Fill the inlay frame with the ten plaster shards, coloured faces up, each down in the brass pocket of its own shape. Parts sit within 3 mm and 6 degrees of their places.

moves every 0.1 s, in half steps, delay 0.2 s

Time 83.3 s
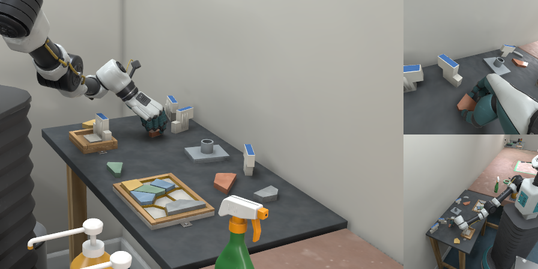C521 R470685735515594530590500455018t515523624i515567626m506544571r490540563l479539557e412620659

R497460498m500500498
R497462498t501507499i501493498
R498472499r500500499
R498484499i501493498m500500499
Rl500500499
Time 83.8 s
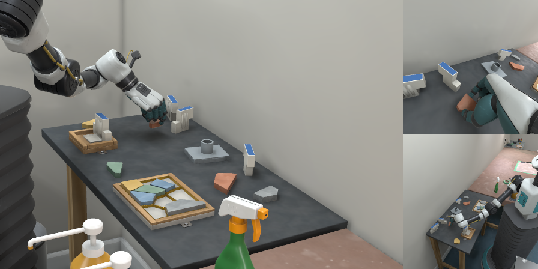C521 R470677735515594531590500456017t515523624i515566626m506544568r490541560l479540555e411622657

hold
Rt500508499r500501499
R497496498500498500500i501492499m500500499
R496488492500494500500
R498480483500486500500i501492498r500500499
R499478469500474500500m500501499
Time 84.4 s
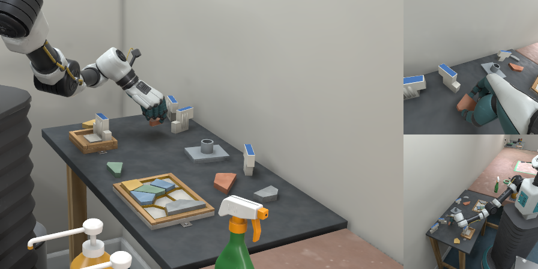C521 R470676735515594531590500456017t515523625i515567626m506544567r490542559l478540554e410623656

R500480454500464500500t501509498i501492498l500501499
R500486439500452500500
R502490430500442500500
R504494421500434500500i502491498r500501499
R502494417500430500500m500500499
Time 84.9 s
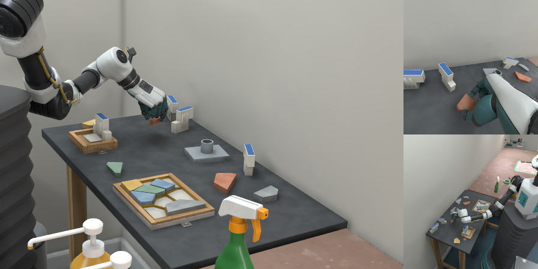C521 R470673725504594533599501484017t515523624i515567626m506545566r490542558l478541553e407639638

R502494414501428498500l501500499
R500494416501426498500
R501494419501426498500
R501494419498424499500
R501496419498426499500
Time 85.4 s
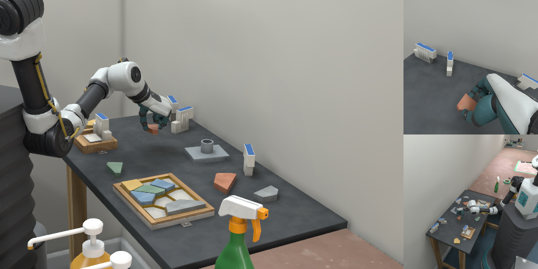C521 R470673704485594530590500544017t515523624i516567626m507545565r490542558l479541552e418649607

R499496418500426500500
R499496418499426502500
R499496418499426502500
R501496419499426502500
R502496420499426502500
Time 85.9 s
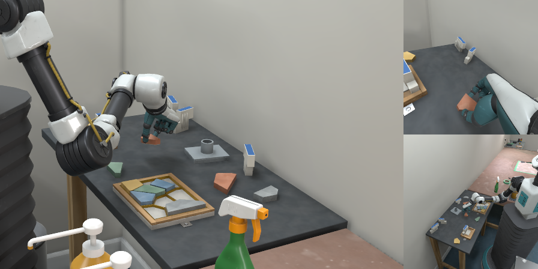C521 R470673682471595515545500589017t515523624i516567626m507545565r490542558l479541552e449635576

R501496422500428500500
R502496420500428500500
R502496420500428500500
R504496421499428502500
R503496423499428502500
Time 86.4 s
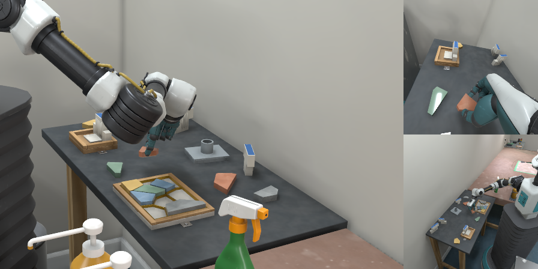C521 R469673661469595494483500599017t515523624i516567626m507545565r490542558l479541552e470606566

R500496426500432500500
R501502434500440500500
R501512447500454500500
R501516467499470502500
R501516483497484500500
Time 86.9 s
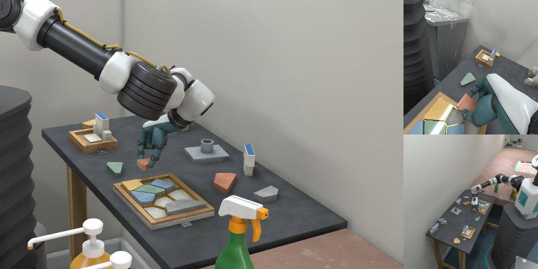C521 R469673642477595478432500574017t515523624i516567626m507545565r490542558l479541552e473602567

R499510494498492499500
hold
hold
R499498502
hold
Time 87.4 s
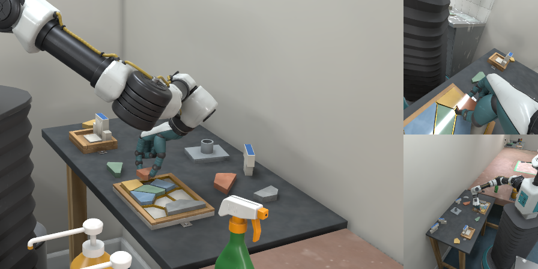C521 R470677639479595476424500566017t515523624i516567626m507545565r490542558l479541552e471606567

R500498500
R503504500500498500500t502509499i500491498
R504510498500494500500
R503510500500494497500
R499508502497496495500
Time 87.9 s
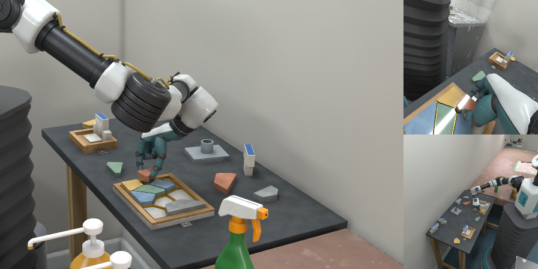C521 R470678638479595475423500564017t516523625i515567626m507544565r490542558l479541552e470609568

R495506503492500488500
R493506505488500486500
R493506505487500484500
R493506505487500487500
R495504503490500490500
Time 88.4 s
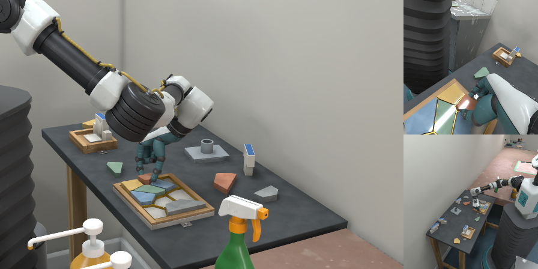C521 R470680639488594468423511563017t516524625i515567626m507544565r490542558l479541552e466615570

R495502503493500492500t500508498
R496502502497500495500
hold
hold
Rt499507499i501494499
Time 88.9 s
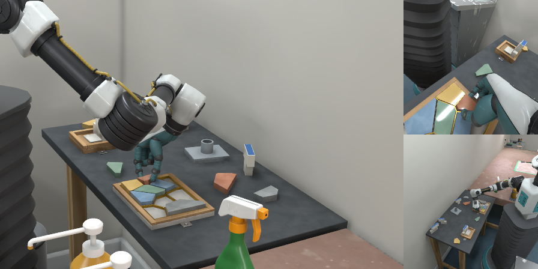C521 R470681639494593463424519562018t516523625i515566626m507544564r490542558l479541552e464619572

R500498500t500502500i500498500
R500496500t500499500i500501500
R498492499t501497500i500503500
R497484500503500502500t501495500i500505500
R499474502505502507500t500485499i500518499m500498503r500498503l500499503
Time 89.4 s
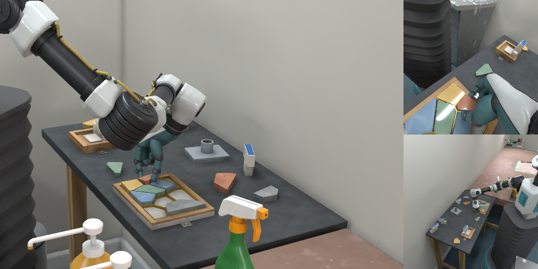C521 R470681639494593464424519562020t516521625i515568626m507544564r490542558l479541552e464619571

R495470506500506510500t499476499i500527499m500500506r500499505
R488470516490514515500i500523499m500500506
R478472531482530526500t499489500m500500506r500500503l500500502
R470474545476546537500r500500502
R458484556479558542500r500500502l500500502
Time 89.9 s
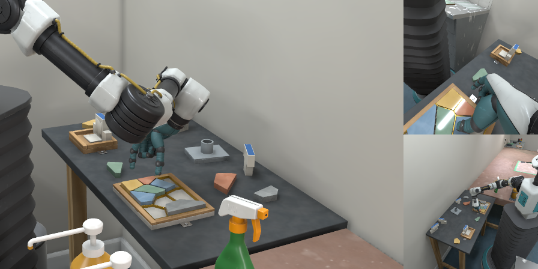C521 R467675641479590461429513569059t515496624i515597625m507544571r490541563l478540555e466616573

R447494563488566541500m500500501r500500502
R444502560499568527500l500500502
R446506555507562511500r500499501
R454514542511550499500r500499501
R462520531511538493500
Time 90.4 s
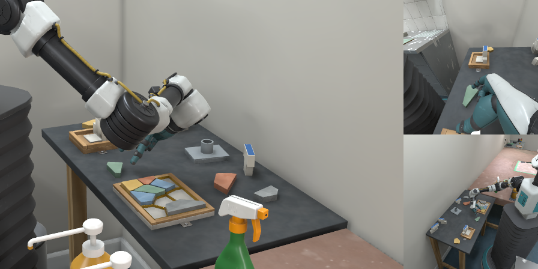C521 R454673657438576478472505596060t515496625i515597625m507543574r490541565l478540558e463620572

R477522520508524493500l501499501
R487518510504512495500
R496512505
R498504503
hold
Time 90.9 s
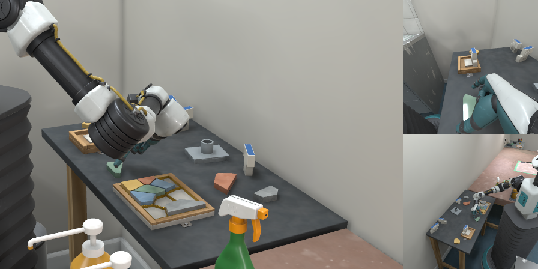C521 R449678662438578494490500600060t515496625i515597625m507543574r490540566l479539559e459622567

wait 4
R498498503
hold
hold
hold
R500510497
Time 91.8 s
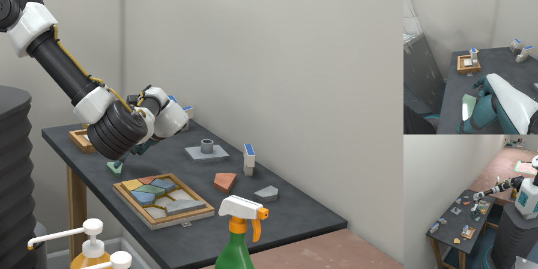C521 R449678662439579494490500600060t515496625i515597625m507543574r490540566l479539559e458623567

R501522496501500498500
R500528497
R498526499
R499522502
R499516502
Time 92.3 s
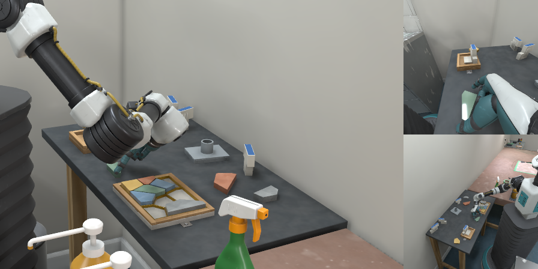C521 R449684661439579494490500600060t515496625i515597625m507543574r490540566l479539559e456626568

R499508502
hold
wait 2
Rt500504500i500494500
hold
Rt500504500i500494500
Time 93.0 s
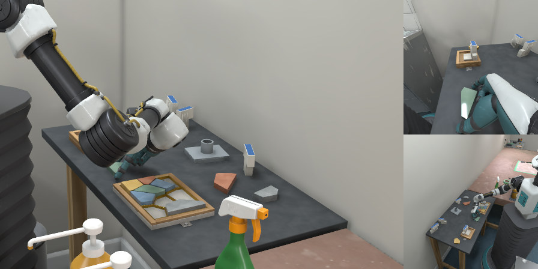C521 R449686661439579494490500600059t515496625i515597625m507543574r490540566l479539559e454628569

Rt500504500i500494501
Rt500504500i500494501
Rt500504500i500495500
Rt500504500i500502500
Rt500501500i500501500
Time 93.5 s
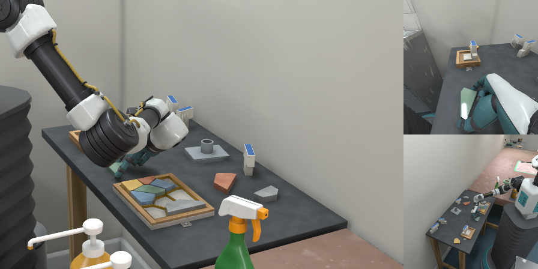C521 R449686661439579494490500600047t515503625i515587626m507543574r490540566l479539559e454628569

Rt501504500i501495500m500500499r500500499l500500499
Rt501506500i501493500m500500497r500500497l500500497
R499494502t500507500i500493500
R497486500t500508500i500493500m500500497r500500497l501500497
R497474500m500500497r500500497
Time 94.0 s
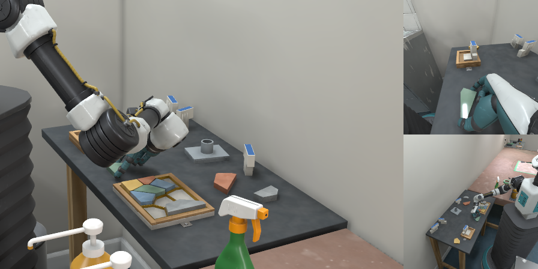C521 R449686661439579494490500600045t515505624i515586626m507543571r490540563l479539557e454628569

R496464502m500500497r500500497l501501498
R499460502m500500497r500500497l500501498
R499464502
R499474502m500500497r500501498l500501498
R499486502
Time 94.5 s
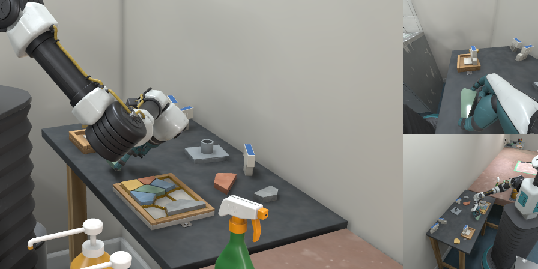C521 R449679661439579494490500600044t515505624i515586626m507543567r491540559l479540554e459622566

hold
Rm500501499r499501499
hold
R500496500
R508490496499498504500
R520482491498492509500
R543478481496482518500
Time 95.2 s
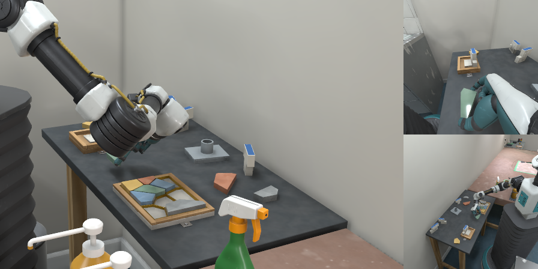C521 R450677661439579494490500600045t515505624i515586626m507544564r490541558l479541552e461619566

R566480471494474523500
R587486462495468522500
R596492453499462514500
R597496449502458501500
R589498448507460488500
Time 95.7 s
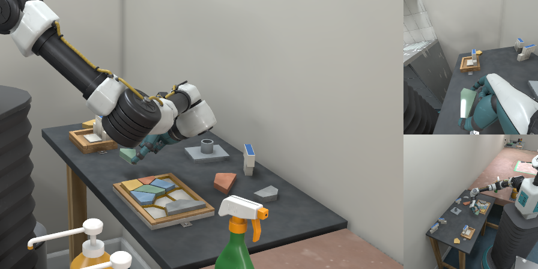C521 R465673653430569479472500596045t515505624i515586626m507544564r490541558l479541552e466619579

R570504456509468482500
R553512465509474479500
R532518479507484485500
R513516490503492492500
R502508497
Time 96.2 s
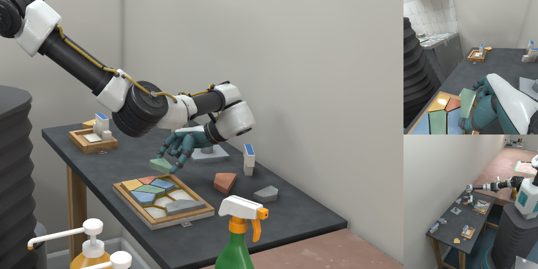C521 R485675642445577467446498584045t515505624i515586626m507544564r490541558l479541552e468618590

hold
hold
hold
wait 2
R497496498
hold
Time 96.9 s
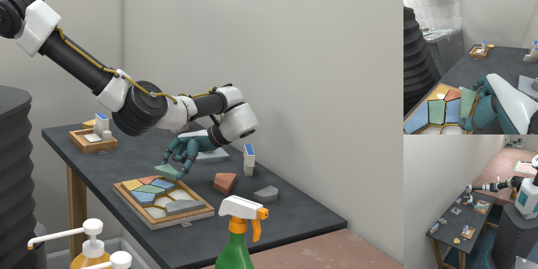C521 R486677642447578466444499583045t515506624i515586626m507544564r490541558l479541552e468619592

hold
hold
R500500497500500497500
R501504493
R499508494
R497508498500500497500
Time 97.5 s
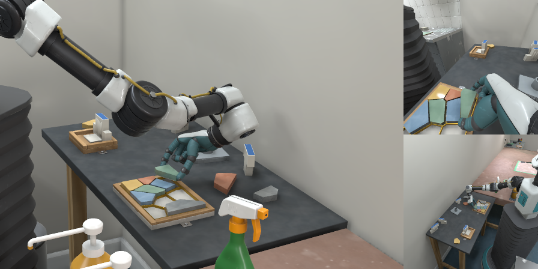C521 R486678641448579466444499583045t515506624i515586626m507544564r490541558l479541552e468619591

R496508502497500498500
R496508502494500495500
R496508502494500495500
R496506502495500496500
R497502500497500498500
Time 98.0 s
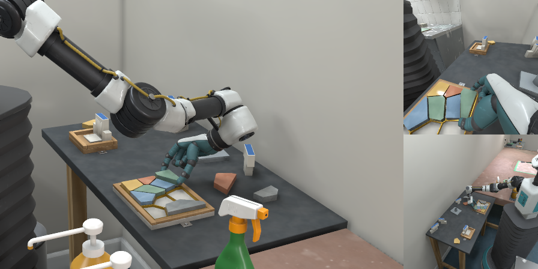C521 R486681641450579464445503583045t515506624i515586626m507544564r490541558l479541552e466620592

R497500500497500498500
hold
R496498499
hold
hold
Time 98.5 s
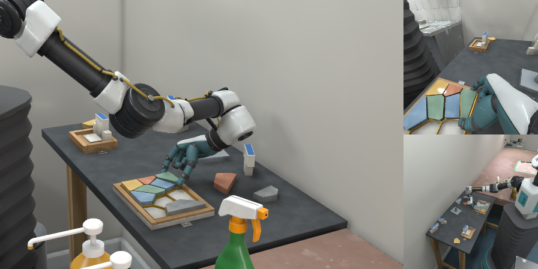C521 R486682641451579462445506583045t515505624i515586626m507544564r490541558l479541552e466621593

Rt500505500i500495500
R496496499t500502500i500498500
R496494499t500499500i500501500
R497490500t500497500i500503500
R497482500t500495500i500505500
R497474500502500501500
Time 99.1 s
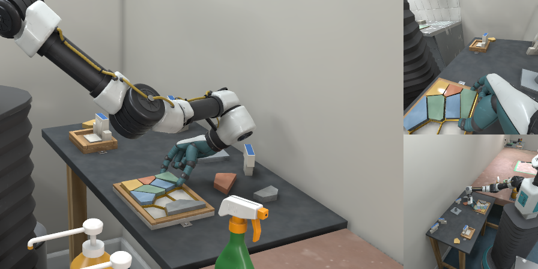C521 R486682641451579462445506583048t515504624i515588625m507544564r490541558l479541552e466621592

R491476508503498500500t500498500i500503500m500499504r500500502l500499502
R483480522505496497500i500502500m500500506
R468480544506494492500m500499507r500499506l500499505
R453474565510490487500m500500506
R439468587514486483500r500499504
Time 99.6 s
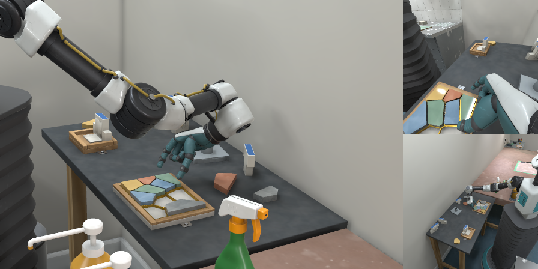C521 R483677645454581463443505582053t515500624i515593626m507544570r490541561l478540555e466620590

R430464600517482482500r500500502l500500502
R424462611518482481500r500500502
R423460613519480482500
R424460611521482481500
R426460610519482482500l501499501
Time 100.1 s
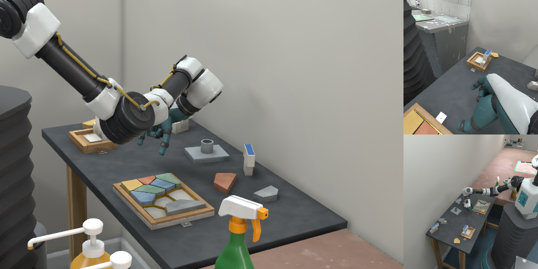C521 R467669671472591470432503573053t515500624i515593626m507544574r490540566l478540559e458629602

R426462610521482483500
R424466611522480485500
R423472610524480483500
R425478607522482485500
R424486608522482485500
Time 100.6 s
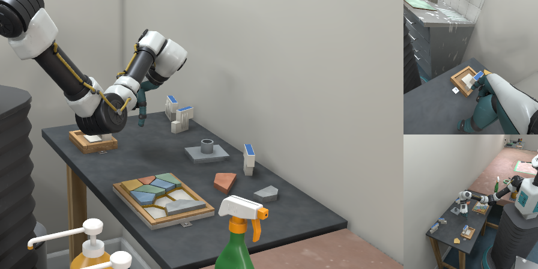C521 R450661699490598484421502561053t515500624i515593626m507544574r490540566l479539560e438635628

R427492608522482485500
R424502608524480486500
R427514608526480487500
R429534602526482487500
R437550593524484489500
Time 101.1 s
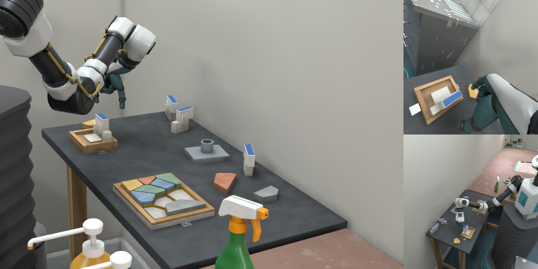C521 R432662728503600503412501547053t515500624i515593626m507544574r490540566l479539560e418628649

R447560573519488492500
R462560554515490494500
R478552531
R490538513506498499500
R498518503
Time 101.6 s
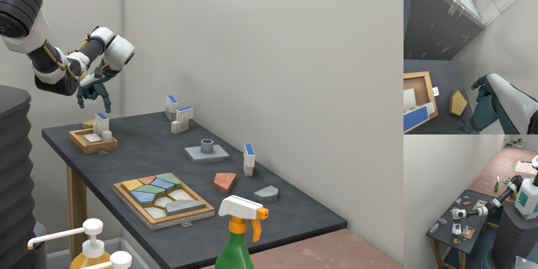C521 R421675746508598518407501538053t515500624i515593626m507544574r490540566l479539560e411620658

hold
R498498499
hold
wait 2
R499510494t500504500i500496500
R501522493501502498500r500500499l500500499
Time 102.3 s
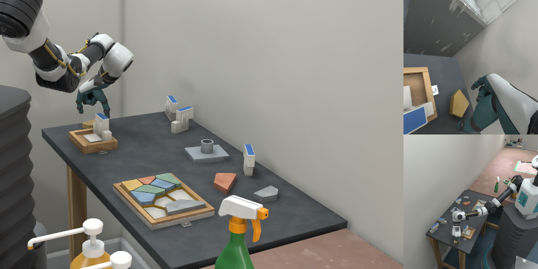C521 R421678746508598519407500538053t515500624i515593626m507544574r490540566l479539560e412620658

R501528493r500501500l500501500
R501526496t500504500i500497500r500500499
R500522497t500501500i501500500r500500501l500500501
R498514499i500501500
R497506500i500501500
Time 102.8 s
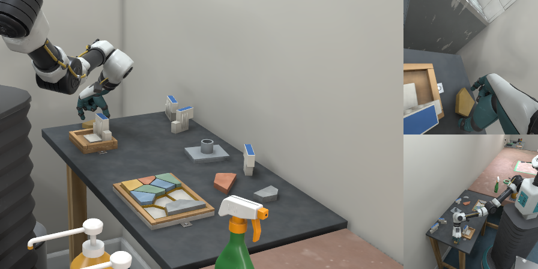C521 R421684745508598519408500539046t515505624i515588626m507544574r490540566l479540560e412620658

hold
hold
hold
Rt500505500i500496500
hold
Ri500496500
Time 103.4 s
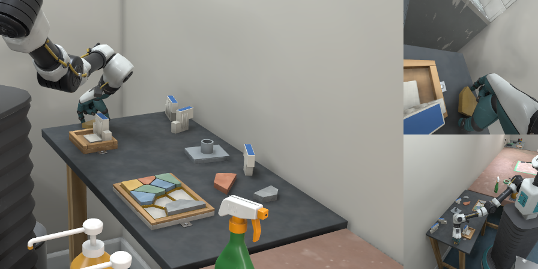C521 R421686745508598519408500539045t515506624i515588626m507544574r490540567l478539560e412620658

Rt500504500i500496500
Rt500504500i500495500
Ri500495500
Rt500503500i500495500
Rt500503500i500495500
Rt500499500i500499500
Rt500503500i500496500r500500499l501500499
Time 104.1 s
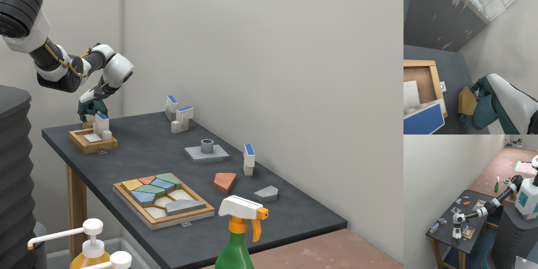C521 R421686745508598519408500539034t515512624i515579626m507544574r490540566l478539560e412620658

Rt501507499i501493499m500500497r500500497l501500497
hold
R497492498t501509499i501493499m500500497r500500497l501500497
R498484499i500493499m500500497r500500497l500500497
R498474499m500500497r500500497
R497464498m500500497r500500497l500500498
R497460498
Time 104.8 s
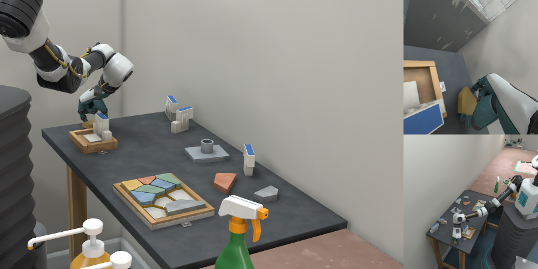C521 R421684745508598519408500539032t515514624i515578625m507544569r490540562l479539555e412620658

R497462498m500500497r500501498l500501498
R498472499
hold
Rt500508500m500501499r500501499l500501499
hold
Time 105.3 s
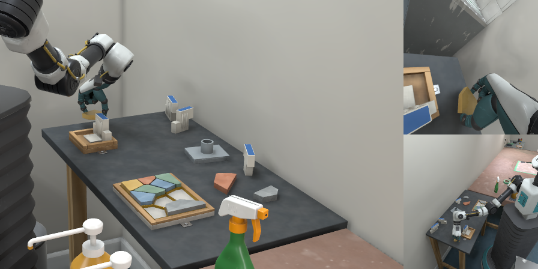C521 R421677745508598519408500539032t515514624i515578625m507544565r490541559l478540553e411622657

hold
R497480498
R498462496499502502500
R504440485495508503500
R516430470488516506500
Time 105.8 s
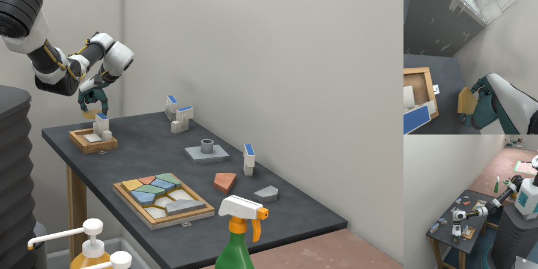C521 R421675745508598519408500539032t515514625i515578625m507545564r490541558l478541552e411622657

R531428448478530511500
R544436428475542516500
R555458408474552520500
R561480398477558520500
R562494393484562513500
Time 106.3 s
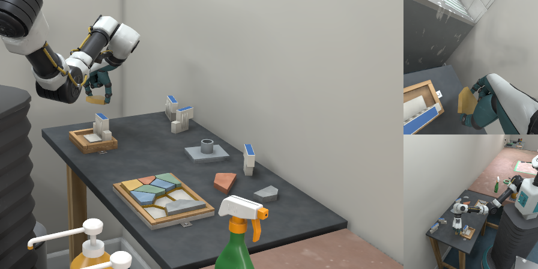C521 R428660733502600504420499559032t515514625i515578625m507545564r490541558l478541552e416629649

R562496390493562505500
R557498390502562494500
R554500390507560485500
R549514396508558473500
R546528404508554468500
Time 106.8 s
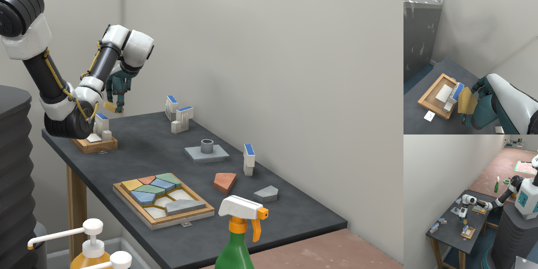C521 R444659706497600499461500592032t515514625i515578625m507545564r490541558l478541552e424645619

R535540423504544470500
R526546444503532474500
R515542468501518483500
R507532485499508492500
R501518498t499508499r499501499
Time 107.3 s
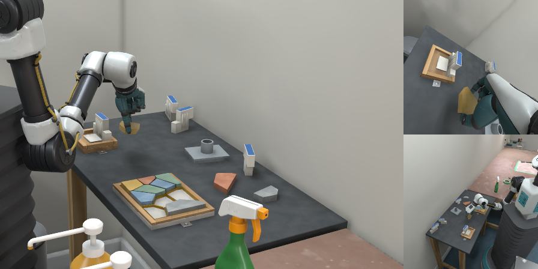C521 R455668686520598501499499600032t515514625i515578625m507545564r490541558l478541552e413650596

R499506502
R499498502498500499500
R497496500
hold
hold
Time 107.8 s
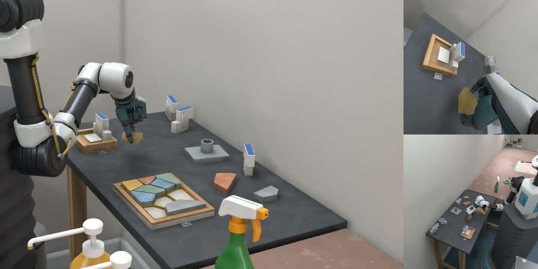C521 R456671685522598500501500600032t514514624i515578625m507545564r490542557l478541552e412651596

hold
hold
R499498502
hold
hold
R499498502
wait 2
B500500497
B500500488
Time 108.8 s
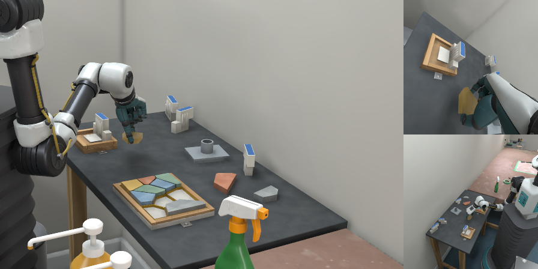C521 R456671685522598500501500600032t514514624i515578625m507545564r490542557l478541552e412651596

R497496500t501507499 B500500475
B500500461
B500500449
B500500441
B500500434
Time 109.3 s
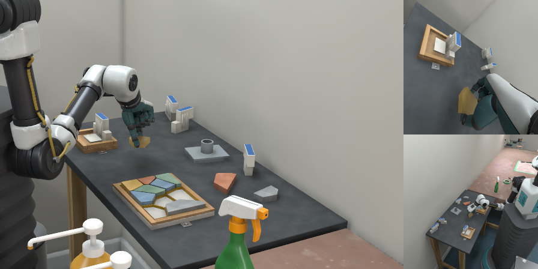C521 R464671673522598497512500599032t514514624i515578625m507545564r490542557l478541552e410651590

B500500429
B500500426
B500500426
B500500429
B500500434
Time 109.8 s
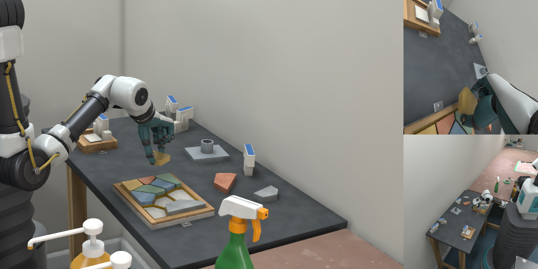C521 R478671643520598492538500592032t514514624i515578625m507545564r490542557l478541552e404651577

B500500443
B500500453
B500500464
B500500477
B500500489
